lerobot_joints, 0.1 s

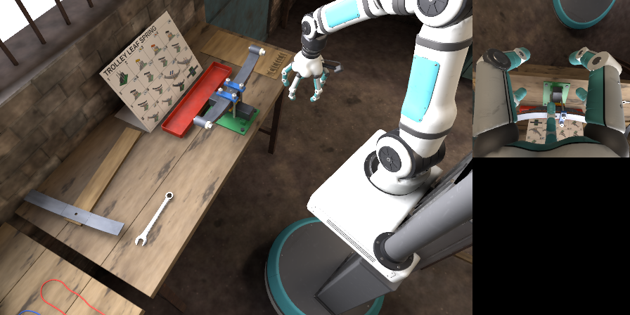R joints 17 12 124 -1 45 -76, 462 -126 1103, 0 -1 -100, 51 86 -1, 104, tips 0 -65 147, 55 -18 147, 34 46 147, -34 46 147, -55 -18 147. Torso joints 810. Base. Camera 36 596 1923, 39 -36 -85, -69 -73 0
{"j1.pos": 17.1, "j2.pos": 11.5, "j3.pos": 123.8, "j4.pos": -0.9, "j5.pos": 44.6, "j6.pos": -75.7, "grip.pos": 66, "thumb_x.pos": 0.0, "thumb_y.pos": -65.0, "thumb_z.pos": 147.0, "index_x.pos": 55.1, "index_y.pos": -17.8, "index_z.pos": 147.0, "middle_x.pos": 33.8, "middle_y.pos": 46.4, "middle_z.pos": 147.0, "ring_x.pos": -33.8, "ring_y.pos": 46.4, "ring_z.pos": 147.0, "little_x.pos": -55.1, "little_y.pos": -17.8, "little_z.pos": 147.0, "t1.pos": 810.0, "forward.pos": 0.0, "left.pos": 0.0, "turn_left.pos": 0.0}

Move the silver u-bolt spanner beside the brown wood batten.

{"j1.pos": 10.6, "j2.pos": 12.9, "j3.pos": 122.0, "j4.pos": 0.1, "j5.pos": 45.0, "j6.pos": -62.4, "grip.pos": 54, "thumb_x.pos": 0.0, "thumb_y.pos": -56.0, "thumb_z.pos": 147.0, "index_x.pos": 44.1, "index_y.pos": -13.8, "index_z.pos": 147.0, "middle_x.pos": 26.8, "middle_y.pos": 37.4, "middle_z.pos": 147.0, "ring_x.pos": -26.8, "ring_y.pos": 37.4, "ring_z.pos": 147.0, "little_x.pos": -44.1, "little_y.pos": -13.8, "little_z.pos": 147.0, "t1.pos": 810.0, "forward.pos": 0.0, "left.pos": 0.0, "turn_left.pos": 0.0}
